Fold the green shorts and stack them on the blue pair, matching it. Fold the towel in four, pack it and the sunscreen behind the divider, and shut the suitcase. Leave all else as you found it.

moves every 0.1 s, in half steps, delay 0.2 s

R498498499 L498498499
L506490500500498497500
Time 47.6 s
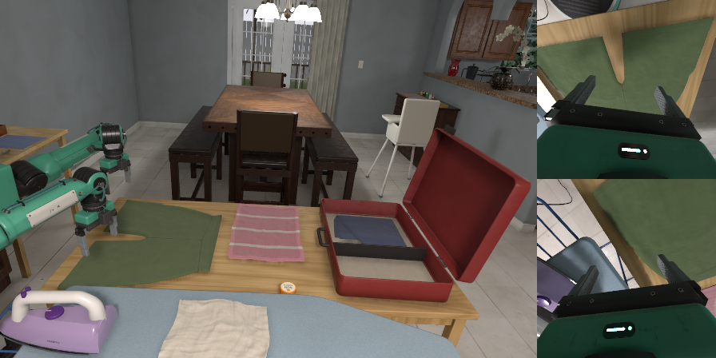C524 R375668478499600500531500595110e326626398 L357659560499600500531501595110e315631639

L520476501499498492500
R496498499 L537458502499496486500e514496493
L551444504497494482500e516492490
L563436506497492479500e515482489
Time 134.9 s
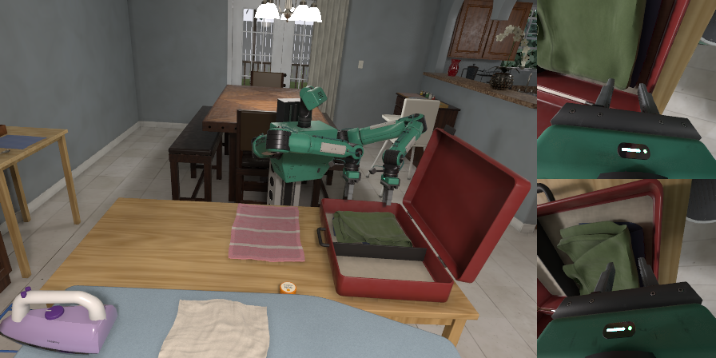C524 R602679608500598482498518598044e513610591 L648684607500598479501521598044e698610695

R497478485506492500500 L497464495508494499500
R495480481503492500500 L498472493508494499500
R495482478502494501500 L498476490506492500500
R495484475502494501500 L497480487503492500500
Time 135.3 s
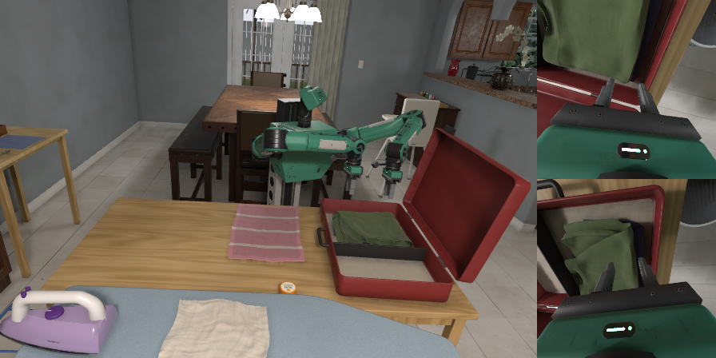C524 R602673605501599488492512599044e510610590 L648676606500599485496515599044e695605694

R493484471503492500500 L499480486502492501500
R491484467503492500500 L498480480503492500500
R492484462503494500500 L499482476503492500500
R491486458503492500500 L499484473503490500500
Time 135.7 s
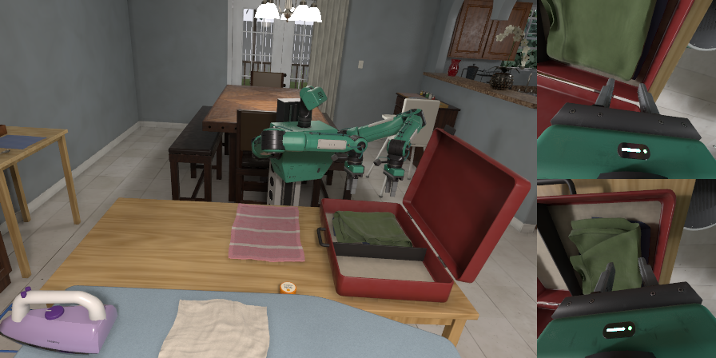C524 R601669600501599489486511599044e508611590 L648671604501599488490512599044e693603691

R490488455504492501500e493506496 L499484473503490500500
R490488453503492503500 L497484469503492500500
R490488450502492501500 L498484465503492500500
R488490446503494500500 L500486463504492501500
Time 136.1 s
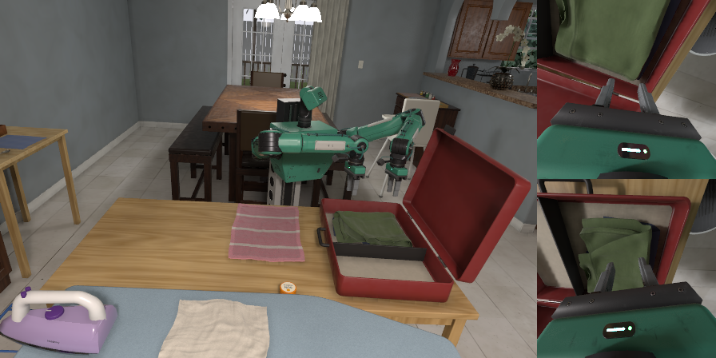C524 R600667590501600493481507598044e505612589 L649668598501600491484509598044e689602686

R488490440503494500500 L498488459503492500500e472498461
R487490437502492501500 L499488455503492500500e469498459
R487490434502492501500 L499488455503492500500e469504456
R487492432503492500500 L500490453502492501500e468506455
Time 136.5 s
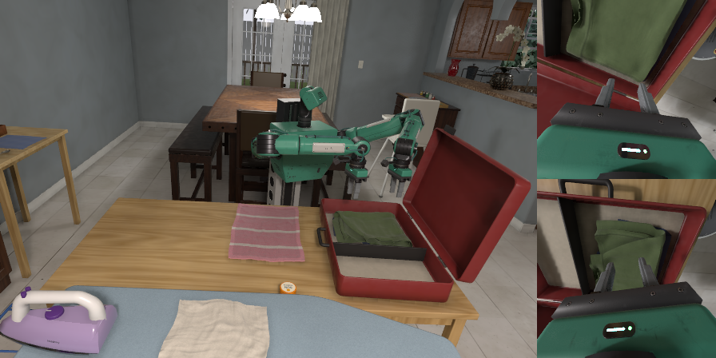C524 R598665578501600495476505597044e504614588 L649665590501600494478506597044e685602679

R485492427503492500500 L498490449502492501500e465510452
R485492425500494500500 L499490445503490500500
R486492420500494500500 L498492443503490500500
R486496420502492501500e524510499 L498494443503492500500
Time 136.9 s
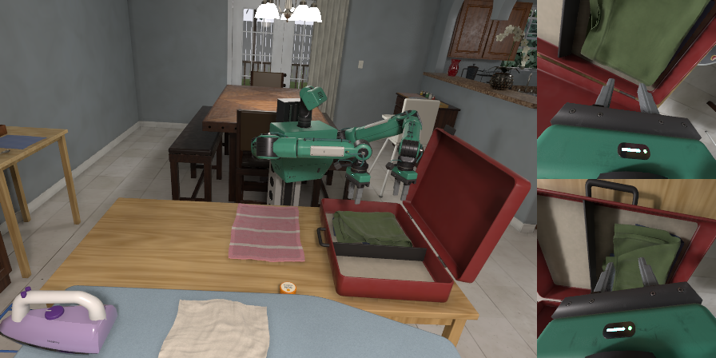C524 R595663563500600498470502595044e504617587 L649663579500600496472504596044e678602670

R485496422502492501500 L499494445503494500500
R485496430502494501500 L500496450501494498500
R488498440502496501500 L500496456500494500500
R490496450500496500500 L501496464500494500500
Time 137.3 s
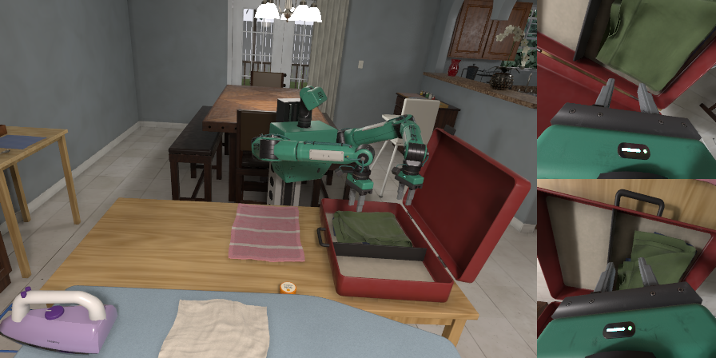C524 R593662546500600499465501594044e508619586 L649662567500600499466501594044e669606659

R492496462 L501498474
R495498481 L499498486
hold
L500498503
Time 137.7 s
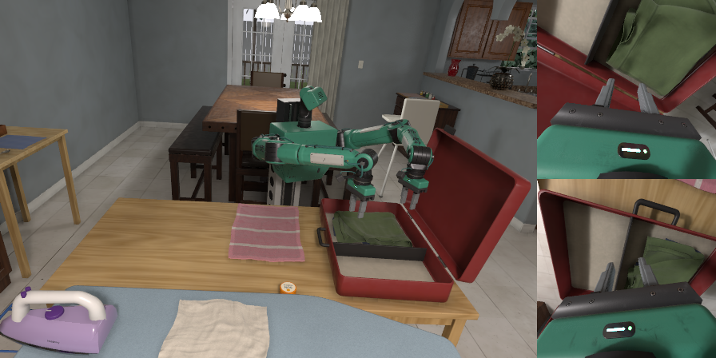C524 R591662534500600500462500592044e513621586 L649662558500600500462500593044e662610652

hold
hold
R499498502
B499497496
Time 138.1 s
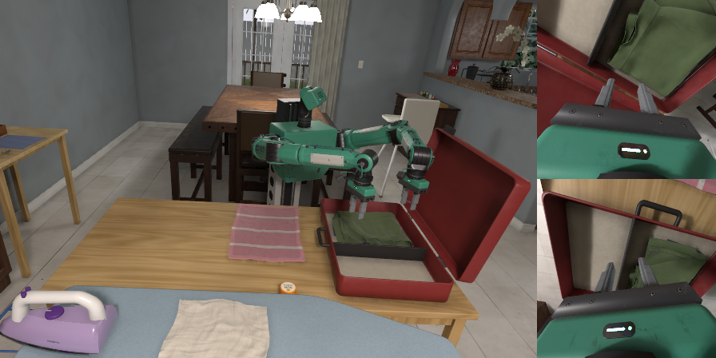C524 R591662534500600500462500593044e514621586 L649662558500600500463500593044e661610651

B497489484
B494477468
B490466452
B487458440
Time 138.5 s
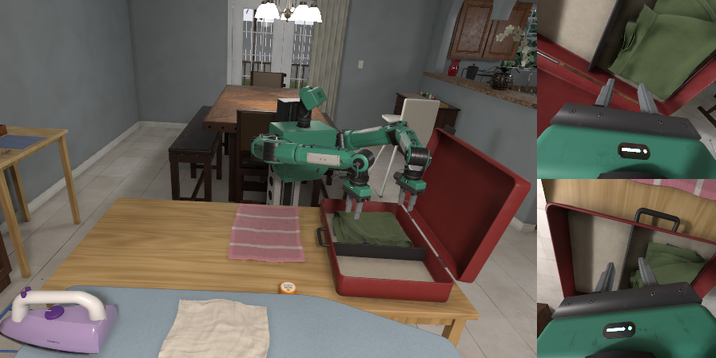C524 R583662532499600500465500594044e510621587 L643662555499600500465500594044e658610649

B485453433
B485452432
B486455435
B487460442
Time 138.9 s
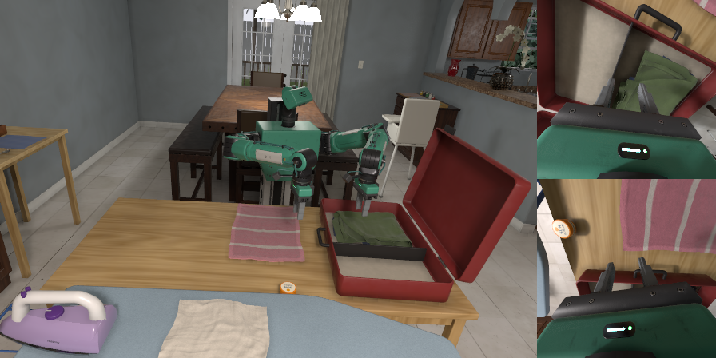C524 R528662527500600500482500598044e470621594 L590662539500600500483500599044e627610630

B490469454
B494479469
hold
hold
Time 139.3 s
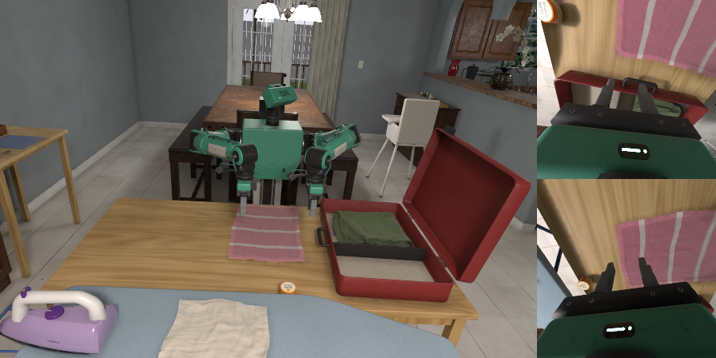C524 R481662532500600500498500600044e432621608 L544662534501600500499500600044e593610617

hold
hold
hold
hold
